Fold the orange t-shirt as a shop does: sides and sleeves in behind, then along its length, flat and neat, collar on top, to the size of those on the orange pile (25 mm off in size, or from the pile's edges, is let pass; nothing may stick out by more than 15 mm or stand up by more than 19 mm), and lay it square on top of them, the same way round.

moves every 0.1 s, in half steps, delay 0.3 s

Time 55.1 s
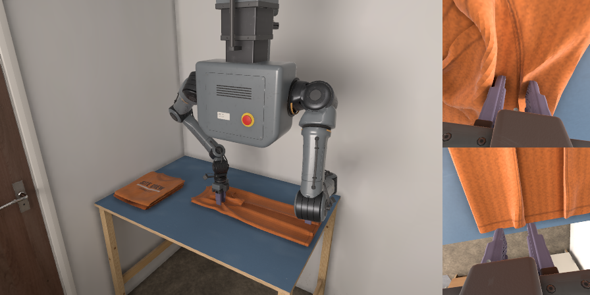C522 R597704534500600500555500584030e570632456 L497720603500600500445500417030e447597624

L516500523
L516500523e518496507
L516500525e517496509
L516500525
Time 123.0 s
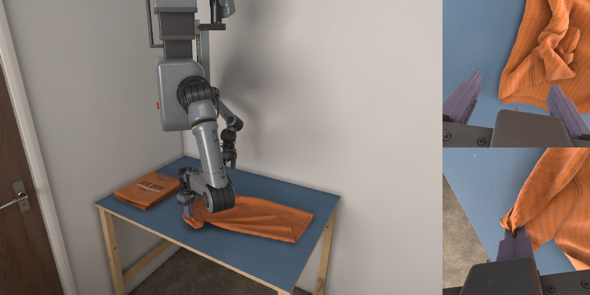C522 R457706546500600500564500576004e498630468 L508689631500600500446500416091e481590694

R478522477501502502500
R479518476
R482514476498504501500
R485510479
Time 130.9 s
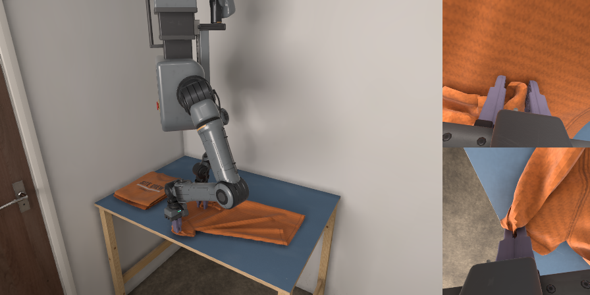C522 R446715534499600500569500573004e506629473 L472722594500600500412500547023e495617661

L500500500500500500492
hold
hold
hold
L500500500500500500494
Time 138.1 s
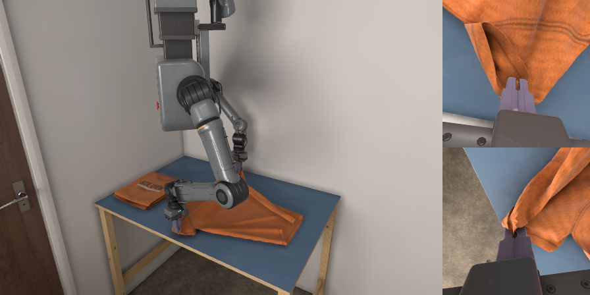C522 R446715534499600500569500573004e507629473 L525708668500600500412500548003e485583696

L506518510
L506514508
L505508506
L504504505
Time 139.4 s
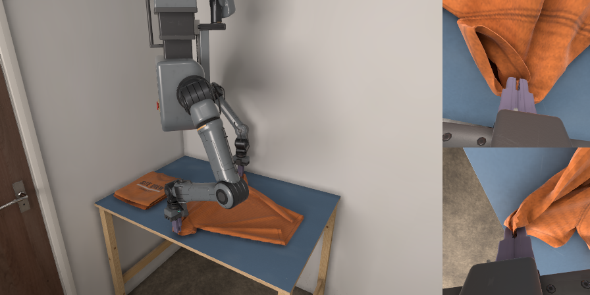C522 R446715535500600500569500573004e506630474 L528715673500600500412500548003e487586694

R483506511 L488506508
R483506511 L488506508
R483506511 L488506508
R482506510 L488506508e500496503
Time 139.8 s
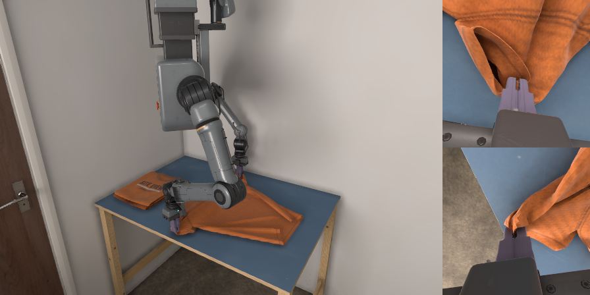C522 R443716537500600500569500573004e503631477 L526717674500600500412500548003e486587694

R482506510 L485504507
R483506511 L487504506
R483504511 L485506510
R483504511 L487506509
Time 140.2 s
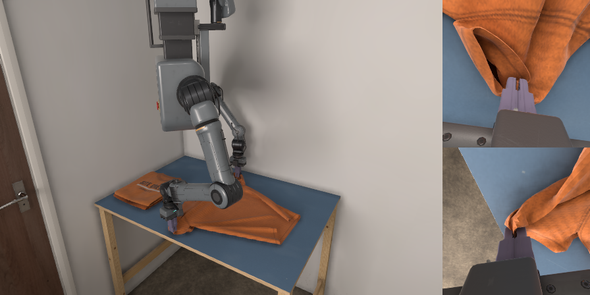C522 R439718539500600500569500573004e501634480 L523718675500600500412500548003e485586695

R482504513 L487504509
R482504513 L485502507
R482504513 L485502507
R482504513 L485504507
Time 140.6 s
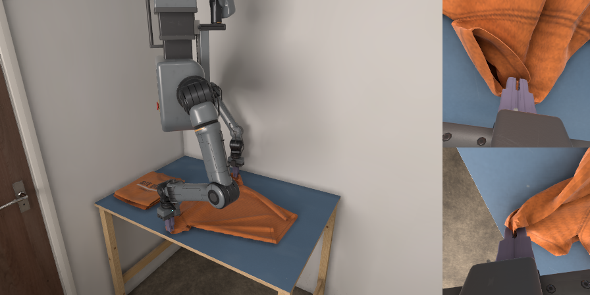C522 R436719542500600500569500573004e498635483 L520719677500600500412500548003e483586696

R482504513 L484504509502498499500
R485504513 L484502509
R485502510 L488502508
R487502509 L491502505
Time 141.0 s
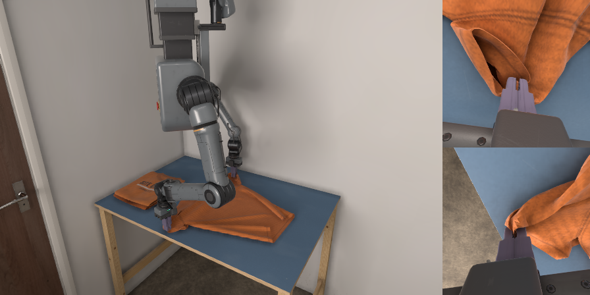C522 R432720545500600500569500573004e494637486 L517720679500600500412500548003e480586697

R490502506 L491502505
R494502505 L494500505
R497500503
L500500500
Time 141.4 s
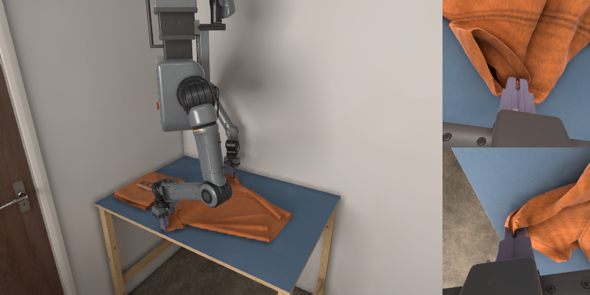C522 R429721547499600500569500573004e492637489 L514720680500600500412500547003e479586697

hold
hold
hold
R501500502 L499500498
R503500503499498498510 L497498497500500500510
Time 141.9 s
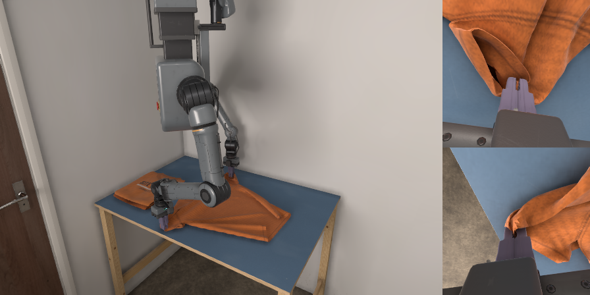C522 R428721548499600500569500573004e492637489 L513720680500600500412500547003e478586698

R504500505499498498509 L496498495
R502500506500500500518 L496498495500500500519
hold
hold
hold
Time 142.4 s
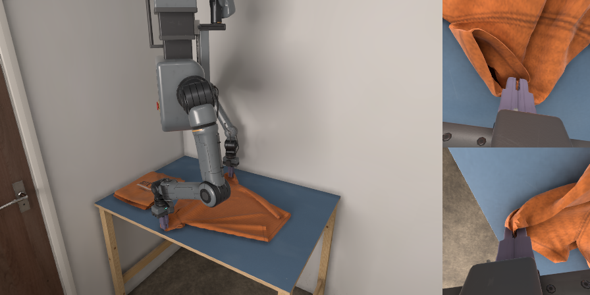C522 R429721549500600500568500573004e491638490 L513720680500600500412500547003e478585698

hold
hold
hold
hold
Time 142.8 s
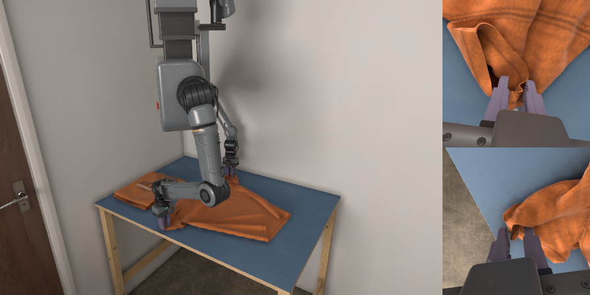C522 R429721549500600500568500573022e491638489 L513720679500600500412500547022e478585698

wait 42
R500500500500500500508 L500500500500500500513
hold
hold
hold
hold
hold
L500498500
R500494500 L499492498
R501484502 L497486497
R504476499 L496480495
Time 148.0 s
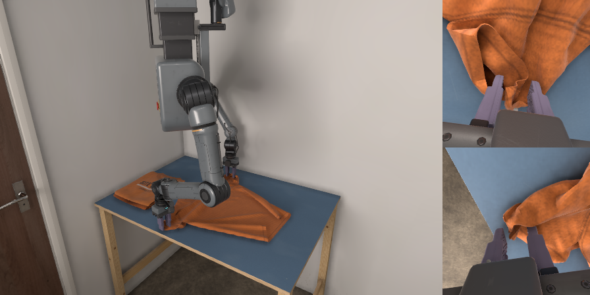C522 R429721549500600500568500573030e491638489 L513720679500600500412500547035e478585698

R509470498 L494474492
R517464496 L487468488
R526460496 L481464484
R534462497500502500500 L477464480500492500500
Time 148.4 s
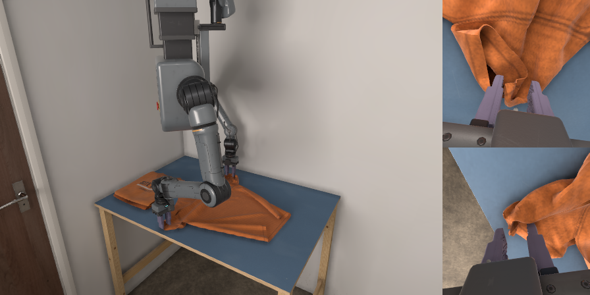C522 R429716549500600500568500573030e493637488 L512716679501600500412500547035e476583700

R541466496500504500500 L473468478500480500500
R547468494500506500500 L471470475498474501500
R554470493500506500503 L465472472498472501497
R563474494500506500500 L463474469500470500500
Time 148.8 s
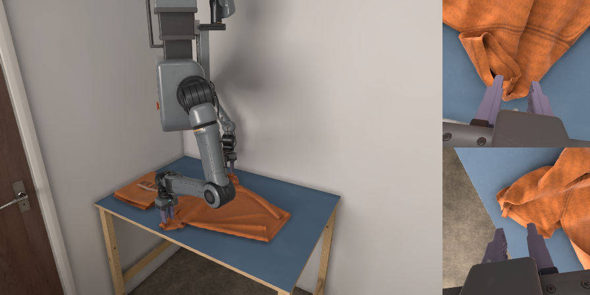C522 R436708548500600500569500572030e497635482 L508708675501600500410500543035e470578703

R569478491499506498507 L459478467500470500500
R574480492499508498500 L454480465500470500500
R580482495500508500511 L453482464498470501500e483490504
R584484494500506500500 L451484461498472501494
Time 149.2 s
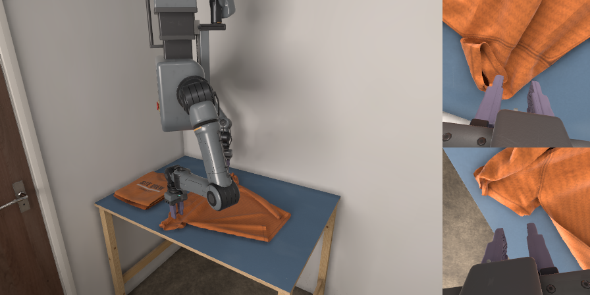C522 R449702546500600500572500569030e498631471 L500702668500600500402500522035e463576704

R590488494502506499505 L451486458500472500491
R597490496502506499500 L445490457500470500500
R600492496500506500500 L447492456500470500500
R590496497500506500500 L451494461500474500500
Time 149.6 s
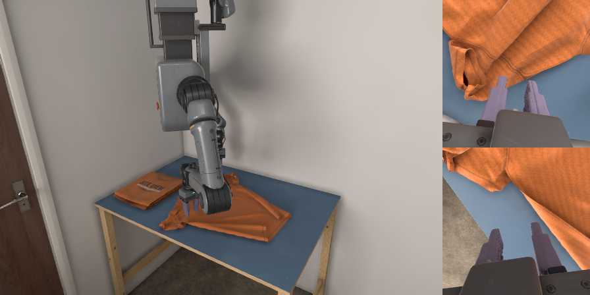C522 R467698545500600500576501565046e487626457 L489698660500600500400500499023e459574705

R580498498500506497504 L459496467500480500497
R562498499500504497500 L469498476498484501500
R544500499 L480500483498490501500
R521500500 L487500490500494500500
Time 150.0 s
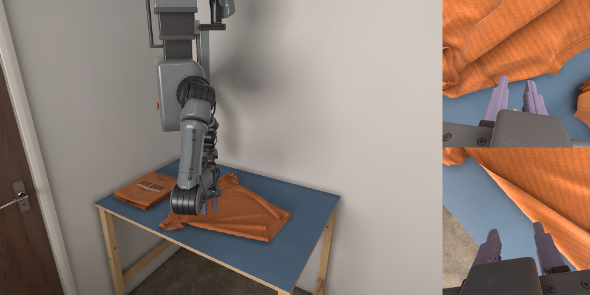C522 R487696543499600500579501562050e465626458 L478696651500600500402500478020e455576705

R507500502
hold
hold
R498500501500502500500
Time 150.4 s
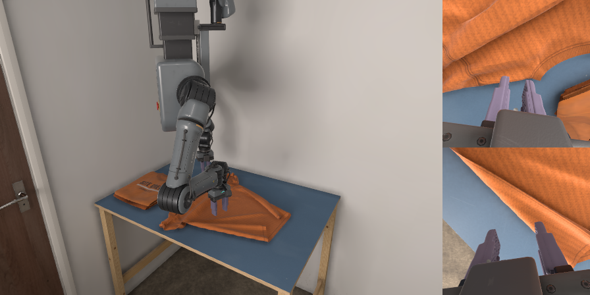C522 R495696543500600500579500561050e461627461 L474696647500600500404500471020e455576705

B500498506
R500500500 B501494516
B501489528
B502484539
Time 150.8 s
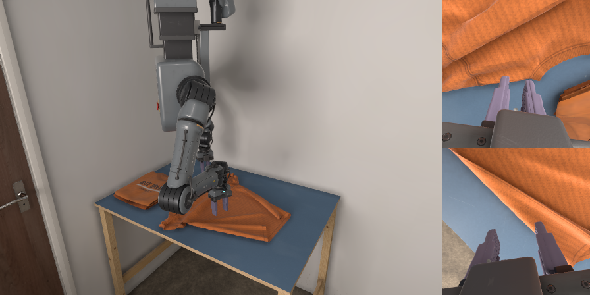C522 R495696543500600500580500560050e462627461 L474696647500600500404500471020e454576705

B502481549
B503478557
B504475564
B504473570
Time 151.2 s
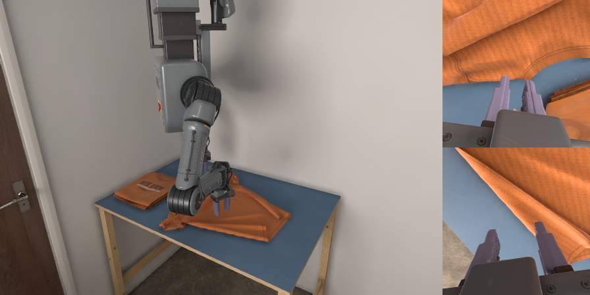C522 R499696542500600500573500568050e476627456 L467696644500600500408500462020e440576697

B504472574
B505471576
B505470576
B504471574
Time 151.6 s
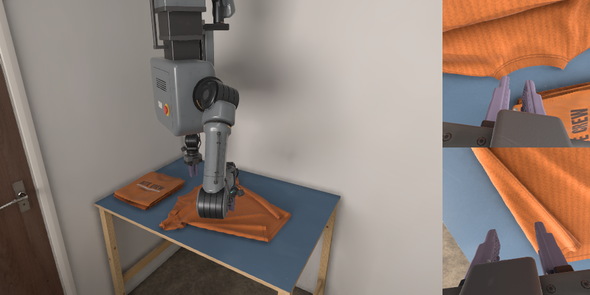C522 R506696541500600500558500581050e502627452 L454696633500600500417500444020e416576680

B504473571
B504475566
B504477559
B503480551
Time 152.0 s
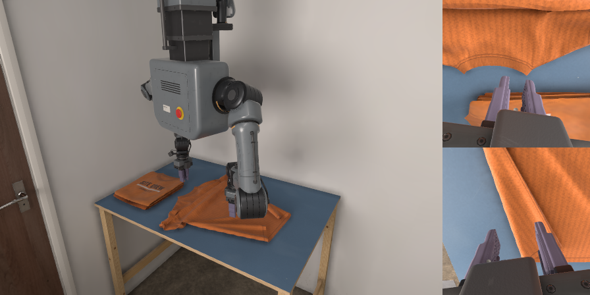C522 R515696541501600500538500593050e531627453 L443696619500600500433500426020e395576656

B502484542
B501488532
B501492520
B500496509
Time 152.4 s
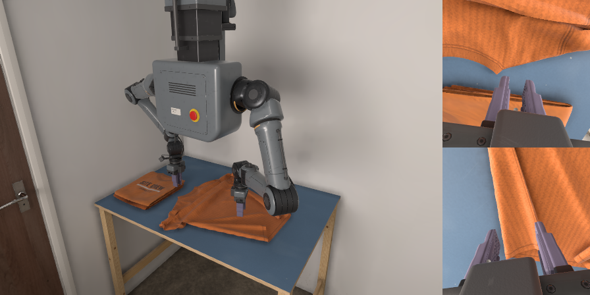C522 R521696542501600500521500598050e551627459 L437696607500600500447500415020e383576636

hold
hold
hold
hold
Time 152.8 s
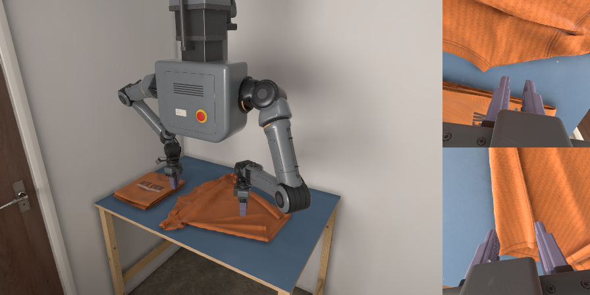C522 R523696543500600500516500599050e555627460 L435696603500600500451500413020e381576631

hold
hold
R510502499500504500500
R522506497500510500500
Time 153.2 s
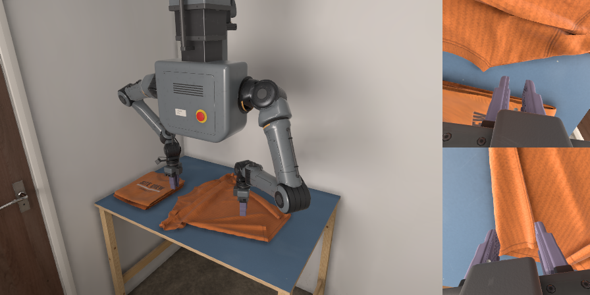C522 R523696543500600500516500599050e555627460 L435696603500600500451500413020e381576631

R534510496500516500500
R542512495500520500503
R546512495500522500500
R549514493500522500500
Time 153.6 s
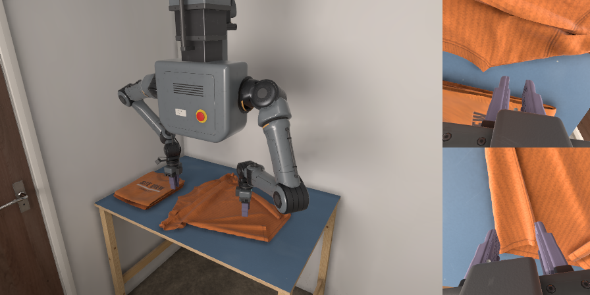C522 R527698542500600500523500597050e552626457 L435696603500600500451500413020e381576631

R549514493500522500500
R549514493500522500500
R548514495500522498500
R548512495500520498500
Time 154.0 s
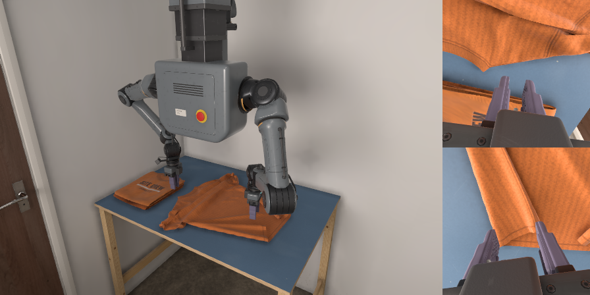C522 R538700541500600500539500592053e540624453 L435696603500600500451500413020e381576631

R540508494500516500500
R524508495500512500503
R512504497
hold
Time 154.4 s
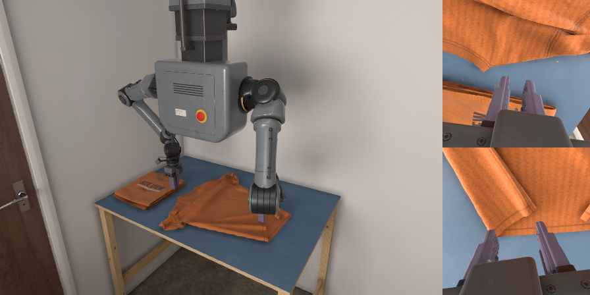C522 R548703540500600500552500585053e529625455 L435696603500600500451500413020e381576631

hold
R500500502500500500503
R500500502
hold
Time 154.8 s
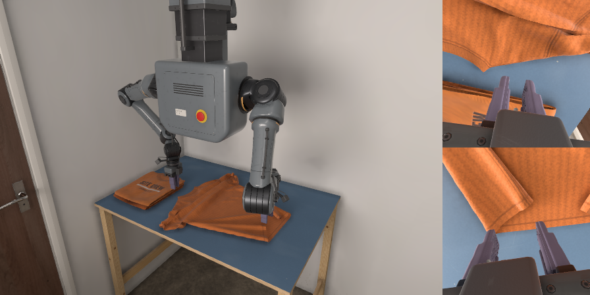C522 R550704539500600500554500584056e528625455 L435696603500600500451500413020e381576631

hold
R498504502500496500500 L502508496
R498508506500490500495 L504516494
R495512510500482500500 L507524490500502500500
R493518512500476500500 L509532489
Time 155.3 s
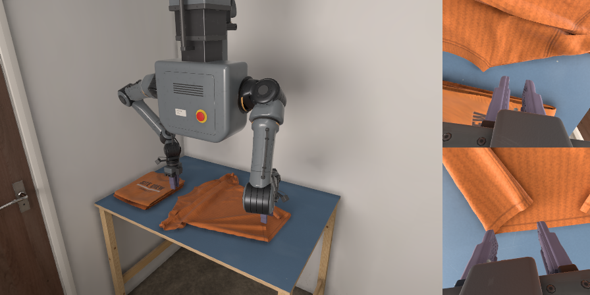C522 R550704539500600500554500584056e528625455 L435696603500600500451500413020e382577631

R495522512500472500500 L509536487500504500500
R495522512500472500495 L509536489
R495522512502472500500 L509536490500502500500
R493524510502470500500 L509536490500502500500
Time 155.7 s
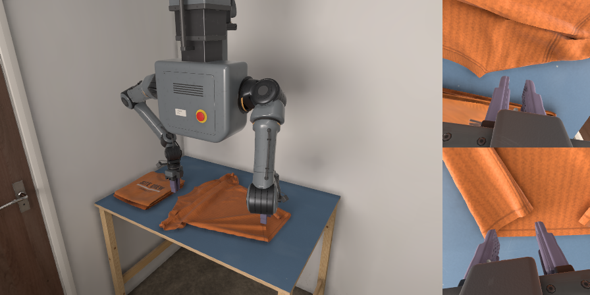C522 R548707542500600500541500591051e533627457 L437702601500600500450500413020e386583633

R496524508500470500500 L507536490500502500500
R498524508500472500500 L504534492500504500500
R496524508500480502500 L504532494
R498526504500488502497 L502532494500502500500
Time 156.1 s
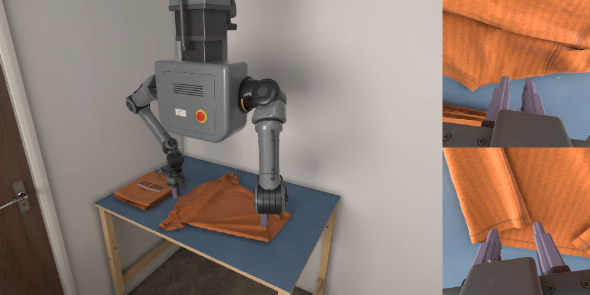C522 R547712544500600500519500598046e540628460 L438711598500600500448500414020e391589633

R498526502500496500497 L502530496500502500500e522520503
R500524500500500500497 L502526498500504500500
R500518502500500500497 L502520500
R498512502 L498514500
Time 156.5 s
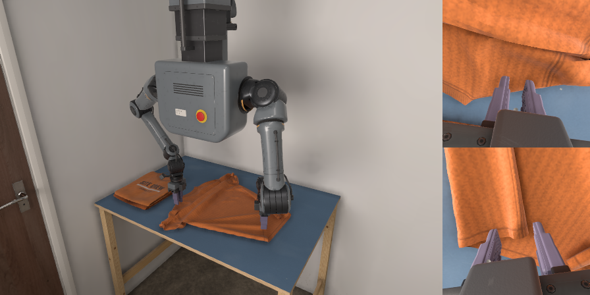C522 R547718545500600500506500600046e543630462 L439718597500600500447500415020e395594633

R498508500 L500508500
R500502500
hold
R500500500500500500494
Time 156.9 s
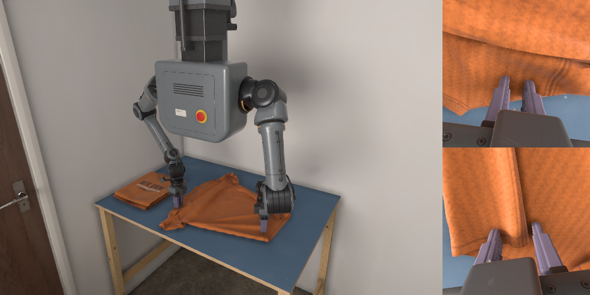C522 R546722545500600500506500600043e544630463 L439722597500600500445500416020e397596633

hold
R500500502500500500490
R500500502502500500490
R500500500
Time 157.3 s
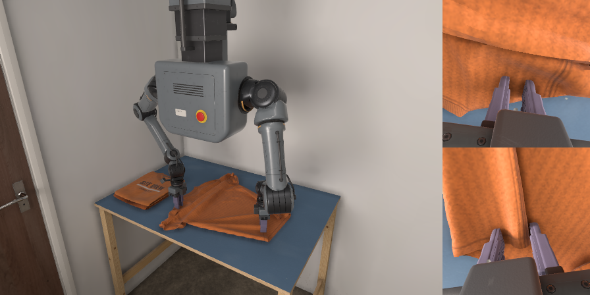C522 R546722545500600500506500600037e544630463 L439722597500600500445500416020e397596633

R500500498500500500500
hold
hold
R500500500500500500494
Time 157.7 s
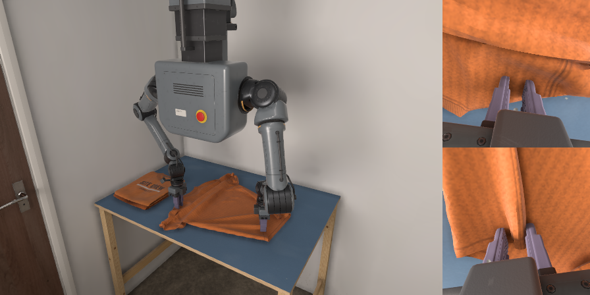C522 R547722545500600501506499600027e545630463 L439722597500600500445500416020e397596633

hold
hold
hold
R500500500500500500492
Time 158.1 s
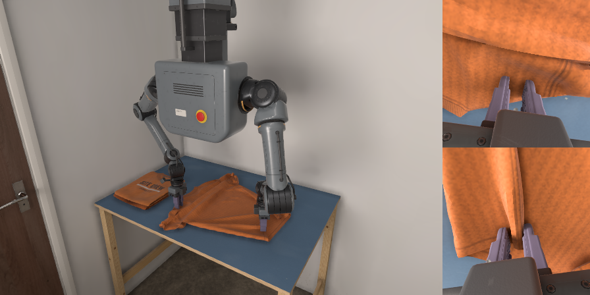C522 R547722545500600500506500600021e545630463 L439722597500600500445500416020e397596633

hold
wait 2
R500500500500500500495
hold
hold
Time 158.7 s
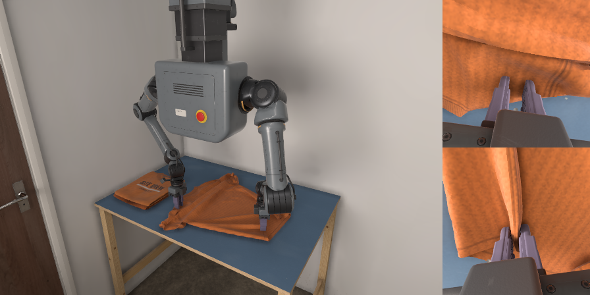C522 R547722545500600500506500600013e545630463 L439722597500600500445500416020e397596633

hold
R500500500500500500495
hold
hold
hold
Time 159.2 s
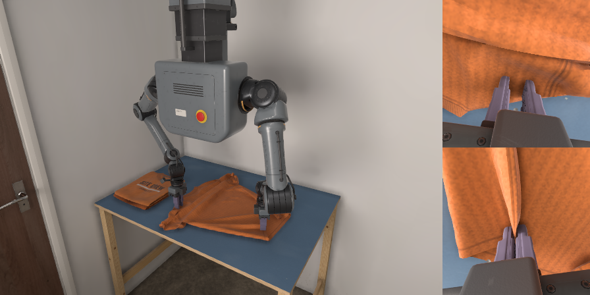C522 R546722545500600500506500600003e545630463 L439722597500600500445500416020e397596633

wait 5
L500504500
L500506500
L500506500
L500506500
L500506500
hold
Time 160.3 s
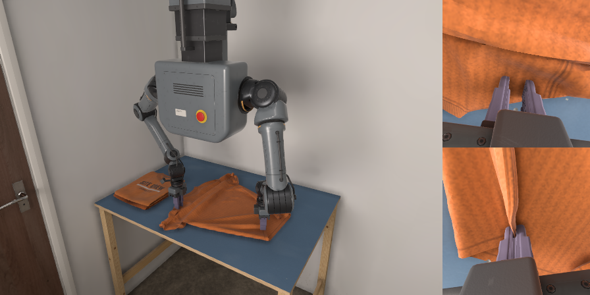C522 R546722545500600500506500600003e545630463 L439723597500600500445500416020e398597633

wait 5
L500504500
hold
hold
hold
R502494498
R502490496 L500506500
R500484492
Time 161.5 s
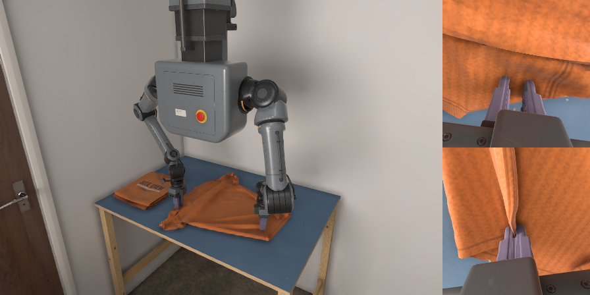C522 R546722545500600500506500600003e545630463 L439723597500600500445500416020e398597633

R499480488
R501478484
R501476484
R499472480500504500500
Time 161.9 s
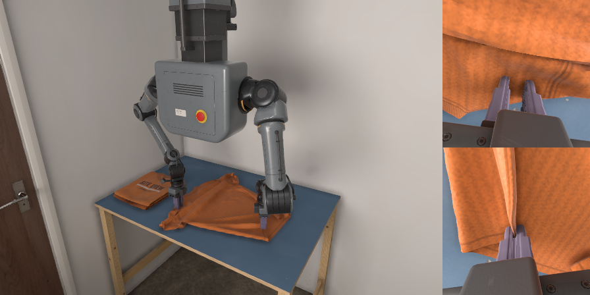C522 R546718544500600500506500600003e543629461 L439723597500600500445500416020e398597633

R499472476500508500500e478482473
R498474470500510500500e478480471
R496476468500512500500e484478469
R498478466500514500500e490476469
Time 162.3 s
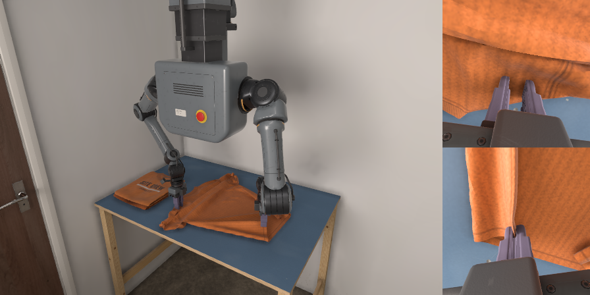C522 R546713540500600500509500600003e540626456 L439723597500600500445500416020e398597633

R496482466500514500500e492476469
R494486464498512500500e494476470
R494490464498514500500e496474470
R496494464500514498500e498472470
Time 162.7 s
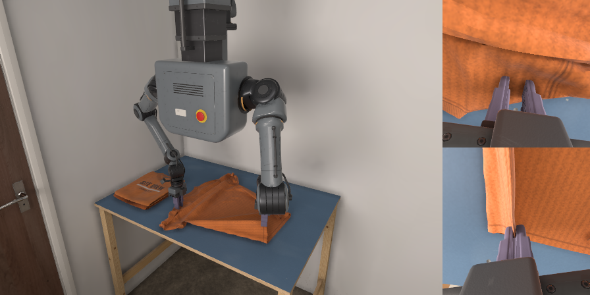C522 R545708532500600501519499598003e537621449 L439723597500600500445500416020e398597633

R496498464500514500500e500472470
R496500462500514500500e504474472
R498502462500514500500e502474474
R494506464500514500500e495476478
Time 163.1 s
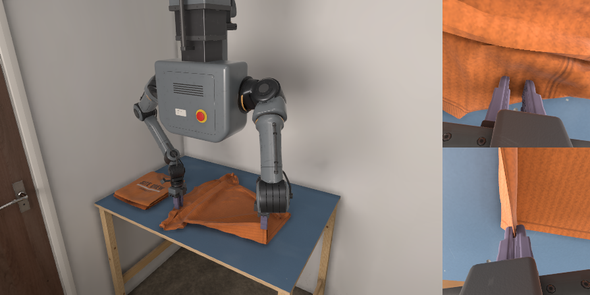C522 R544706524500600500529500596003e536615442 L439723597500600500445500416020e398597633

R496508464500514500500 L500504500
R498510464500514500500
R500512466500514498500 L500506500
R502514468500514500500
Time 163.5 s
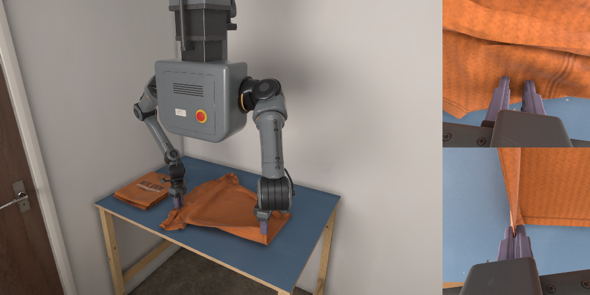C522 R543707516500600500539500592003e535609437 L439723597500600500445500416020e398597633

R502514468500514500500
R502514468498514500500
R508516468498512500500
R508516470500510500500
